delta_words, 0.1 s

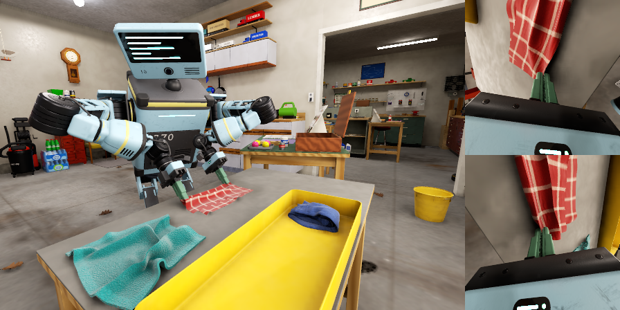R -174 284 730, 49 79 -36, 64 -61 -46, 2. L -36 285 917, 49 79 -37, -64 62 46, 2. Base. Camera 302, 0 18 98, 100 2 0

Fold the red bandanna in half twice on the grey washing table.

R near 1 tipaway 0 close 2 L up 2 tipaway 0 open 18 B500500500
